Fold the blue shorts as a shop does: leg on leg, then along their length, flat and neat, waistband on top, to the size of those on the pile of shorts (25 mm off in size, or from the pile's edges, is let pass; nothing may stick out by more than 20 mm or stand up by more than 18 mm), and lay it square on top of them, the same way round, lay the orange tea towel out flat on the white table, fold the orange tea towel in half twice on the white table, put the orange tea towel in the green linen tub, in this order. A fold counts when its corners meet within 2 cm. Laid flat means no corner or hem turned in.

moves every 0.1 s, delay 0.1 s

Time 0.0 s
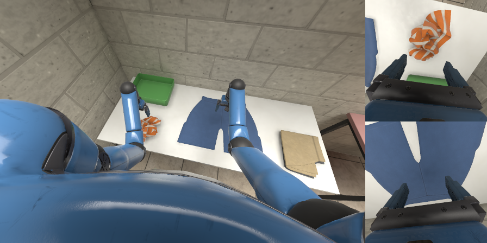C561 R568679370500600500403500524094e559630291 L430679365500600500403500524094e443645291 E514561

hold
E491498
E467494
E434489
E401483
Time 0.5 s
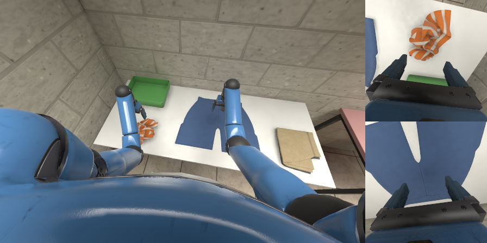C560 R557679374500600500401500516094e555630295 L420679359500600500401500516094e439645286 E509560

E378479
E368478
E373479
E392482
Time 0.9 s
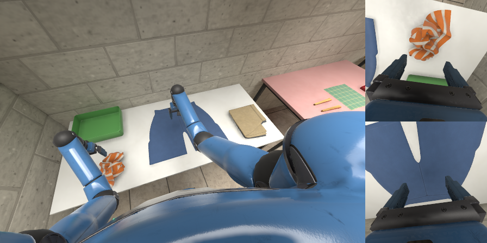C555 R480680384500600500406500465094e517632314 L368680303500600500406500465094e421646248 E479555

E424487
hold
hold
hold
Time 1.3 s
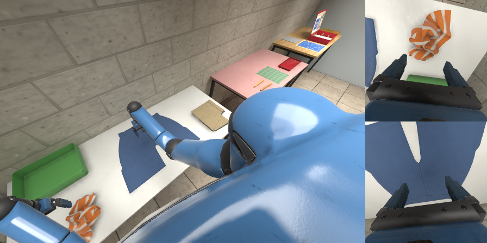C552 R433681370500600500422500437094e490633315 L353681257500600500422500437094e420647222 E461552

hold
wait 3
B501499502
B505494511
R500500500 B512487523
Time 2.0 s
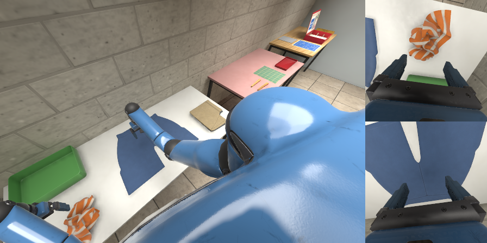C552 R431681369500600500423500436094e490633315 L352681255500600500423500436094e420647221 E460552

B518481535
B523476545
B528472553
B531470559
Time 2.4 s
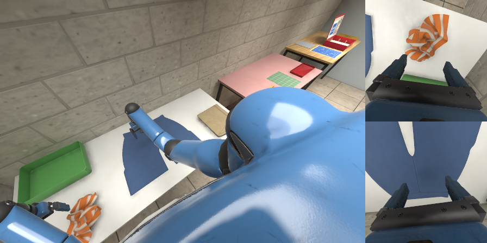C552 R431681369500600500423500436094e489633316 L352681256500600500423500436094e420647222 E460552

B532469561
B531470560
B529472556
B525475550
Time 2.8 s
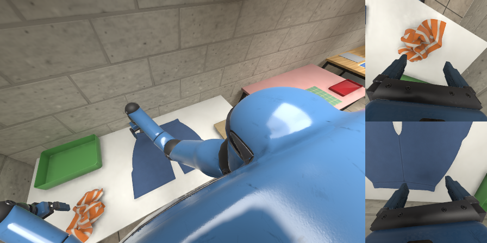C552 R431681369500600500423500436094e489633314 L352681255500600500423500436094e420647221 E460552

B520479541
B515484530
B509491517
hold
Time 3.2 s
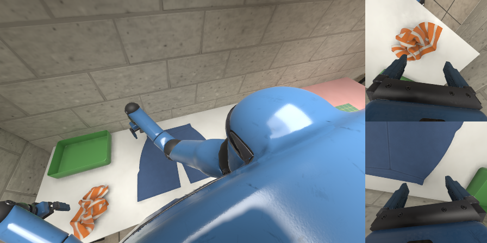C552 R431681368500600500423500436094e490633314 L352681255500600500423500436094e420647220 E460552

hold
hold
hold
hold
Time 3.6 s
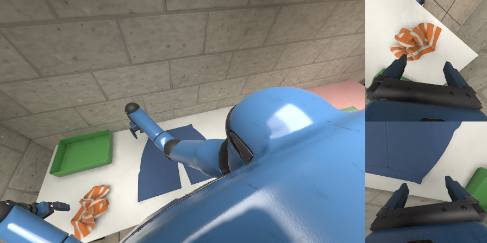C552 R431681369500600500423500436094e490633315 L353681256500600500423500436094e420647222 E460552

hold
E505503
E525515
E550531
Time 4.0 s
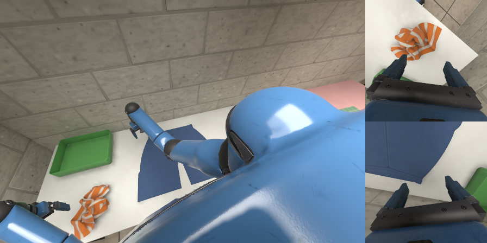C552 R432681369500600500423500436094e490633314 L353681256500600500423500436094e420647221 E460552

E567541
E563539
E541525
hold
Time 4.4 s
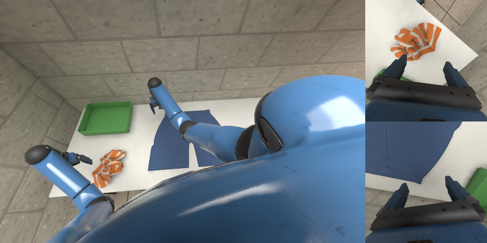C560 R466679383500600500410500456094e510630317 L362679292500600500410500456094e420645243 E474561

hold
hold
hold
hold
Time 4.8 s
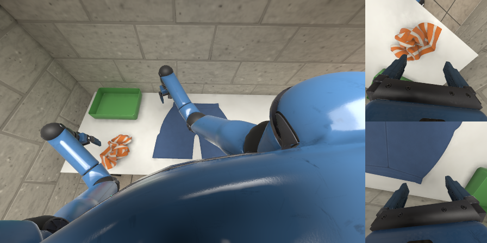C563 R476678386500600500407500463094e515630317 L366678302500600500407500463094e421644249 E478563

hold
R501500502500505500500 L507500500501505500500
R501500503500510500494 L514500501502510500494
R501500504500514500500 L521500502502514499500
